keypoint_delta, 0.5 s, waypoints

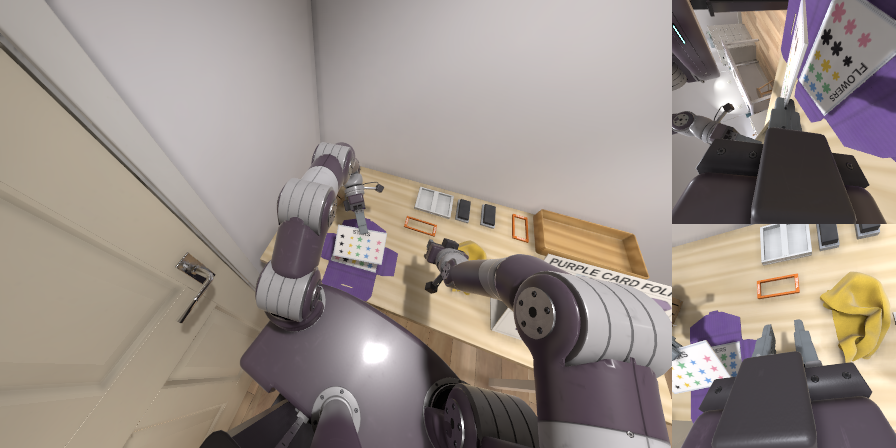R 315 646 328, 17 71 68, 95 6 -31, 30. L 95 685 410, 21 50 -84, 15 83 54, 2. Base. Camera 1580, 0 84 54, 100 0 0

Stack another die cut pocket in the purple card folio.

R500500500500500500500500500 L508530497479498495479505500 B500500500
